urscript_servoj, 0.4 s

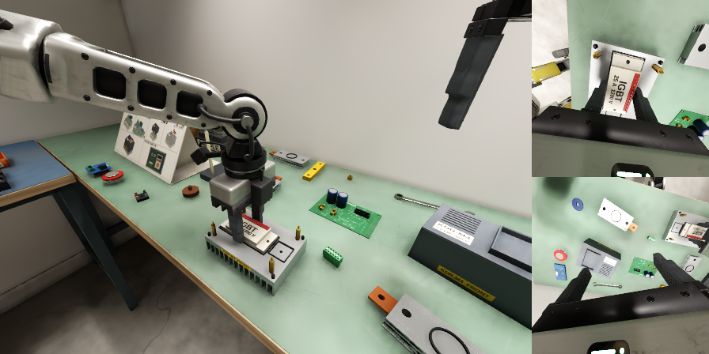R joints 155 35 -120 91 -40 103 -132, 361 -180 281, 0 0 -100, 0 100 0, 110. L joints 128 28 -122 106 -60 72 -52, 407 106 53, 0 0 -100, 90 -43 0, 44. Torso joints 229. Base. Camera 129 17 327, 85 17 -50, 19 -98 0
servoj([2.7092, 0.6058, -2.0909, 1.5885, -0.6910, 1.7993, -2.3048]) # right
rq_move(0) # right
servoj([2.2349, 0.4900, -2.1228, 1.8533, -1.0459, 1.2528, -0.8993]) # left
rq_move(152) # left
set_torso([0.229])
set_base([0.000, 0.000, 0.0000])

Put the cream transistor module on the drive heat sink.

rq_move(119) # left
set_base([0.000, 0.000, -0.0002])
